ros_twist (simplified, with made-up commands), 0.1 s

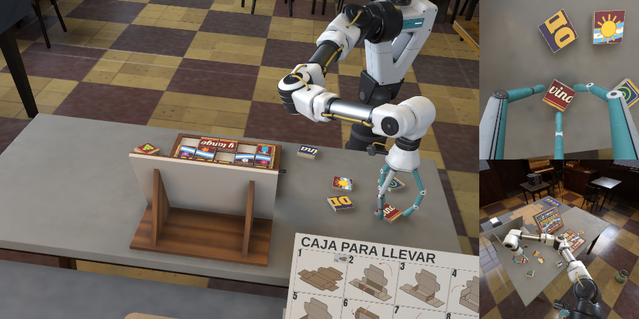R 587 -380 19, 0 0 -100, -35 94 0, 69, tips 0 -40 200, 35 20 200, -36 20 200. Base. Camera 1506 -1296 936, -75 37 -54, 41 91 6

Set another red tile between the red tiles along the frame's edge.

twist: {linear: {x: 0.000, y: 0.003, z: -0.011}, angular: {x: 0.00, y: 0.00, z: 0.00}}
gripper: {position: 0.044}
thumb: {thumb_x: 0.000, thumb_y: 0.000, thumb_z: 0.000}
index: {index_x: 0.000, index_y: 0.000, index_z: 0.000}
middle: {middle_x: 0.000, middle_y: 0.000, middle_z: 0.000}
cmd_vel: {linear: {x: 0.000, y: 0.000}, angular: {z: 0.00}}
